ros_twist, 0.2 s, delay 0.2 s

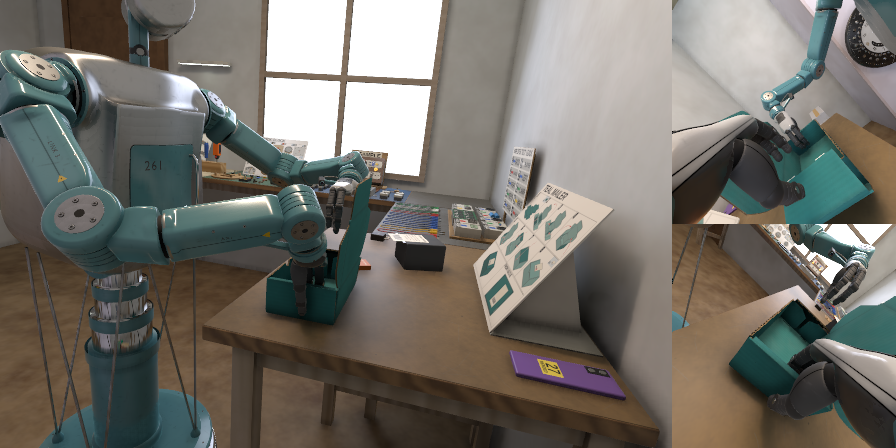R 530 -102 832, 0 0 -100, -1 100 0, 15, tips 15 32 125, 21 63 125, 4 62 125. L 507 137 931, 5 -45 -89, -11 89 -45, 46, tips 13 -16 124, 24 -77 127, 3 -76 126. Base. Camera 743 -734 1152, -25 94 -23, 96 28 8

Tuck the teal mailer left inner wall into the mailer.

right_twist: {linear: {x: 0.000, y: 0.000, z: 0.000}, angular: {x: 0.00, y: 0.00, z: 0.00}}
right_gripper: {position: 0.003}
right_thumb: {thumb_x: 0.000, thumb_y: 0.001, thumb_z: -0.002}
right_index: {index_x: 0.000, index_y: -0.014, index_z: 0.000}
right_middle: {middle_x: 0.000, middle_y: -0.009, middle_z: 0.000}
left_twist: {linear: {x: 0.012, y: 0.053, z: -0.018}, angular: {x: -0.16, y: -0.02, z: -0.02}}
left_gripper: {position: 0.048}
left_thumb: {thumb_x: 0.000, thumb_y: 0.000, thumb_z: 0.000}
left_index: {index_x: -0.007, index_y: 0.002, index_z: -0.001}
left_middle: {middle_x: 0.005, middle_y: -0.003, middle_z: 0.000}
cmd_vel: {linear: {x: 0.000, y: 0.000}, angular: {z: 0.00}}
